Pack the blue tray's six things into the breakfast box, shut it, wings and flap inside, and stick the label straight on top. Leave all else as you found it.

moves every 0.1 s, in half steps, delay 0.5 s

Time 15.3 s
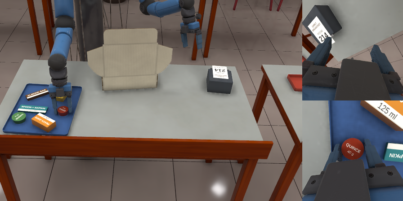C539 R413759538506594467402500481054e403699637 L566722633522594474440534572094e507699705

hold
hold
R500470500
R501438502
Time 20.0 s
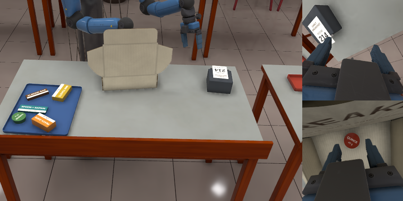C539 R479738601504594467401500488058e410702659 L566722633522594474439534572094e507699705

R390500491500526500500
R392500481501526502500
R396502464499526503500
R402504448498528501500
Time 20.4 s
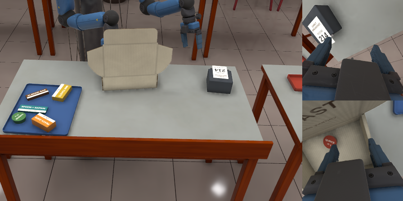C539 R456735602498594467400500506071e396703668 L566722633522594474440534572094e507699705

R413506434498528501500
R422506421499526503500
R428506414499524503500
R431506413499524503500
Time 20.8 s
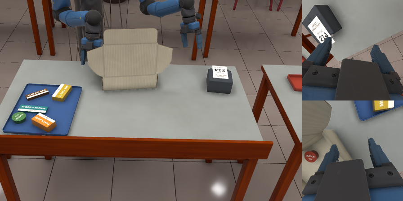C539 R432735598492594468403500525071e390702678 L566722633522594474440534572094e507699705

R431506413498524501500
R431506413498524501500
R431506411499524503500
R432506410499524503500
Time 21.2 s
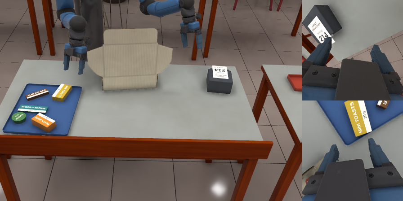C539 R414736582485594470410500544071e398703672 L566722633522594474440534572094e507699705

R433506412498526501500
R433506412498526501500
R433506412500524500500
R434506414500524500500
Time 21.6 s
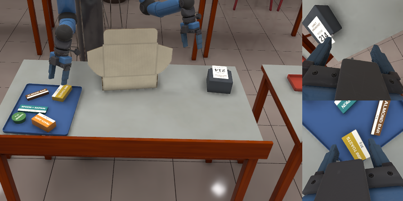C539 R401737565480594472418500558071e401703660 L566722633522594474440534572094e507699705

R435508415498524501500
R440512422498522501500
R458522447498518501500
R479530474498514501500
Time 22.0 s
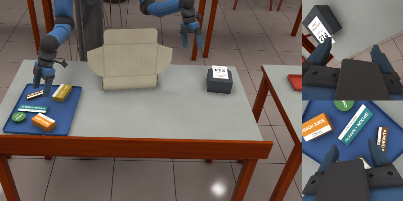C539 R384739544475594477432499574071e400698636 L566722633522594474440534572094e507699705

R493520490
hold
hold
hold
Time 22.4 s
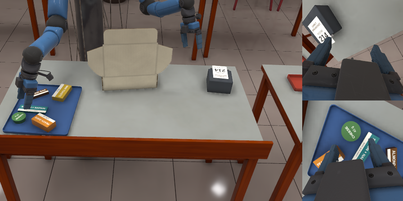C539 R372743528471594482446500584071e396691619 L566722633522594474440534572094e507699705

hold
hold
R495522498500502500497
R489542494500502500496
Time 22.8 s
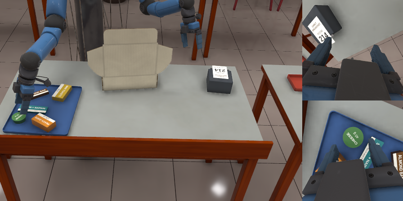C539 R371745527470594482448500586071e396690617 L566722633522594474440534572094e507699705

R485550491
R485550491
R487540495500498500497
R491524495
R497512499500500500497
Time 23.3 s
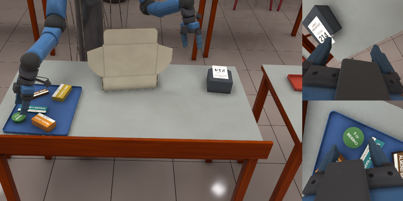C539 R370749527470594483449500586071e395689616 L566722633522594474440534572094e507699705

hold
R500500500498500501497
hold
R500500500500500500497
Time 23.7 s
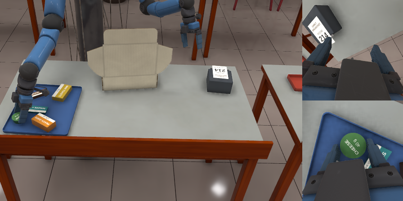C539 R367758525470594482448500586064e394687613 L566722633522594474440534572094e507699705

hold
hold
R500470500
R501440502
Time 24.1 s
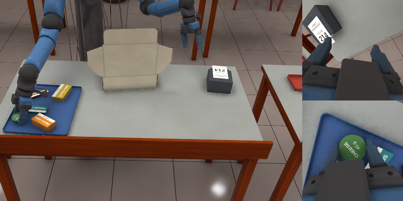C539 R367759525470594482448500586059e394687613 L566722633522594474440534572094e507699705

R508418512500496500500
R520414528500492500500
R540436554500486500500
R557466575500480500500
R565484585502476499500
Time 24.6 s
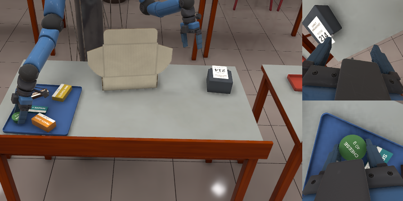C539 R367757525470594482448500586058e394687613 L566722633522594474440534572094e507699705

R566490586502474499500
R566492586500474500500
R566492586500476500500
R567490588502476499500
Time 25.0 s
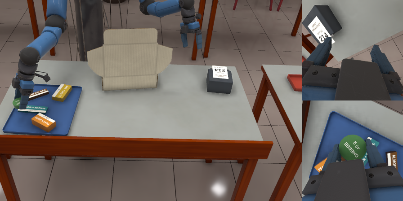C539 R373740533472594479441500581058e398695628 L566722633522594474440534572094e507699705

R567490588502474499500
R568492586500474500500
R571492584500476500500
R574492580500476500500
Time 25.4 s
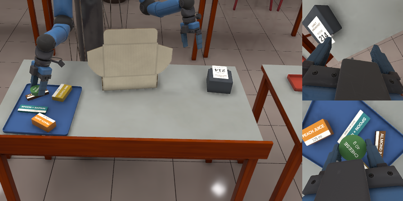C539 R388737552476594474427500568058e401702648 L566722633522594474439534572094e507699705

R579496576502474499500
R586498568502474499500
R592500561502474499500
R597500557500474500500
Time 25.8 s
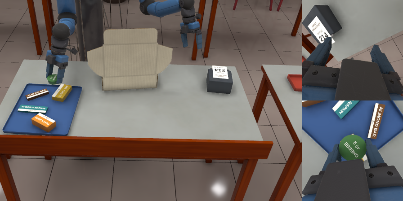C539 R403735571481594470415500553058e400703666 L566722633522594474440534572094e507699705

R600502551500474500500
R601504548502474499500
R603504547501474497500
R603504547501474497500
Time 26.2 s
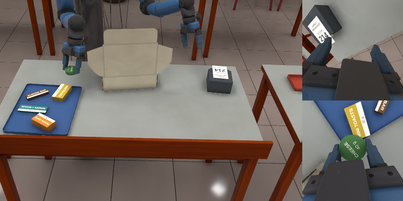C539 R421733587487594467407500536058e395702675 L566722633522594474440534572094e507699705

R603504547502476499500
R603502547502476499500
R603504547502474499500
R600518545500474500500
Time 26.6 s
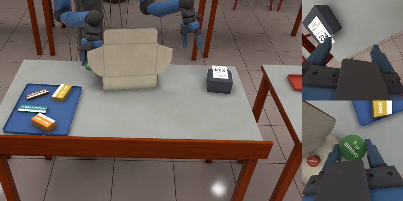C539 R443734599493594466402499517058e392702672 L566722633522594474440534572094e507699705

R589536536499478498500
R561566518501486497500
R529588502
R510584493502498499500
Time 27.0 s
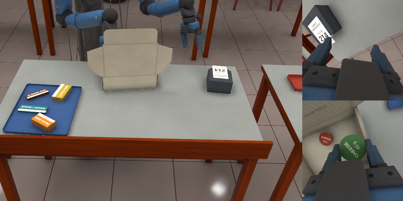C539 R465734609500594465400499499058e399703665 L566722633522594474440534572094e507699705

R503566492
R502546495
R500530500499500498507
R501514502
